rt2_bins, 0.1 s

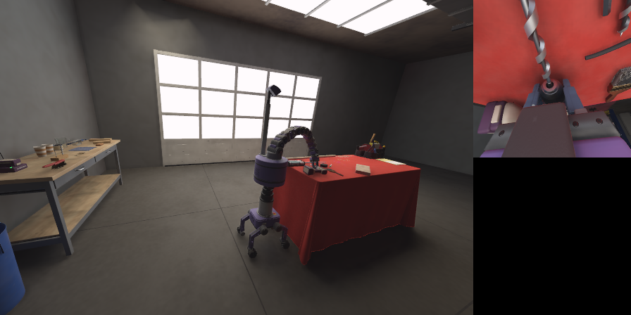R 606 -29 27, -9 -47 -88, 98 -18 0, 43. Base. Camera -894 -1394 624, 32 90 -28, 94 -32 5

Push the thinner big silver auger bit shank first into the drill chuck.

0 128 130 128 127 128 131 165 128 128 128
